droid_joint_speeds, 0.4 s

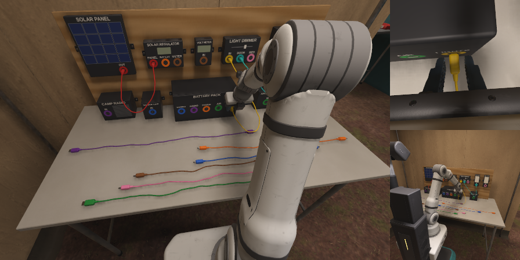R joints 16 16 111 18 26 -30, 618 -127 72, 49 0 -87, 0 -100 0, 28. Torso joints 274. Base. Head -8 44. Camera 5 138 550, 71 -10 -70, -14 -99 0

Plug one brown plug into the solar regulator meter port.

[0.02, -0.10, 0.07, 0.01, 0.03, -0.03, 0.75, 0.000, -0.001, 0.000, 0.000, 0.00, 0.00]
